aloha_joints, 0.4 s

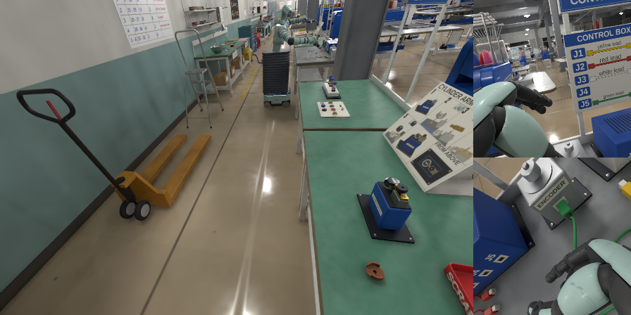R joints 36 72 -28 95 -92 49 -105, 574 -287 109, 22 94 -25, 61 -33 -72, 16, tips 13 19 105, 13 60 106, 6 36 62. L joints 48 100 -23 123 -117 36 -112, 529 253 323, 36 -60 -71, -93 -15 -34, 81, tips 13 10 103, 18 -89 104, 3 -90 105. Torso joints 200. Base. Camera 171 -3488 600, -24 77 -59, 97 21 -11
[0.833, 1.744, -0.406, 2.149, -2.038, 0.624, -1.949, 1.00, 0.013, 0.010, 0.103, 0.018, -0.089, 0.104, 0.003, -0.090, 0.105, 0.629, 1.263, -0.496, 1.651, -1.600, 0.861, -1.827, 0.20, 0.013, 0.019, 0.105, 0.013, 0.060, 0.106, 0.006, 0.036, 0.062, 0.200, 0.000, 0.000, 0.000]

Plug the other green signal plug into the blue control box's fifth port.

[0.833, 1.744, -0.406, 2.149, -2.038, 0.624, -1.949, 1.00, 0.013, 0.010, 0.103, 0.018, -0.089, 0.104, 0.003, -0.090, 0.105, 0.663, 1.259, -0.542, 1.778, -1.778, 0.803, -1.978, 0.21, 0.013, 0.019, 0.105, 0.013, 0.060, 0.105, 0.006, 0.036, 0.062, 0.200, 0.000, 0.000, 0.000]
